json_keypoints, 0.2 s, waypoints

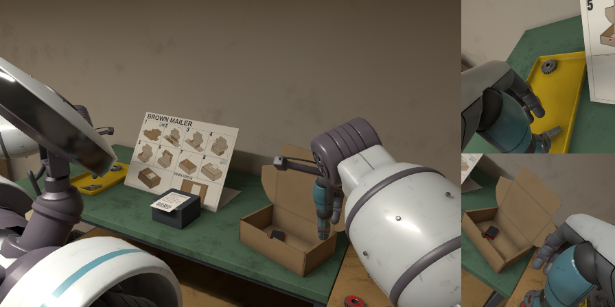R 556 -311 1086, 13 4 -99, 96 26 14, 36, tips 21 30 153, 30 86 155, 6 86 155. L 655 605 922, 2 -1 -100, -65 -76 -1, 28, tips 21 -34 153, 30 -82 155, 6 -82 155. Base. Camera -108 -528 1470, 77 53 -34, 58 -82 3
{"right": {"points": [540.5, -315.9, 1204.4, 529.6, -318.4, 1081.7, 582.8, -303.9, 1089.3], "thumb": [21.5, 30.1, 153.4], "index": [29.8, 85.9, 154.5], "middle": [5.9, 86.4, 154.6]}, "left": {"points": [653.0, 605.9, 1042.0, 639.5, 586.8, 921.9, 670.7, 623.5, 922.2], "thumb": [21.5, -33.8, 153.3], "index": [29.8, -82.3, 154.9], "middle": [6.0, -82.5, 154.6]}, "base": [0.0, 0.0, 0.000]}

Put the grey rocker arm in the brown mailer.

{"right": {"points": [539.9, -316.1, 1204.8, 529.0, -318.7, 1082.2, 582.3, -304.1, 1089.8], "thumb": [21.2, 30.0, 153.3], "index": [29.8, 85.9, 154.7], "middle": [5.8, 86.0, 154.9]}, "left": {"points": [652.3, 615.5, 1027.1, 640.0, 596.2, 906.8, 666.8, 636.2, 907.3], "thumb": [21.4, -33.8, 153.4], "index": [29.8, -81.9, 155.0]}, "base": [0.0, 0.1, 0.001]}
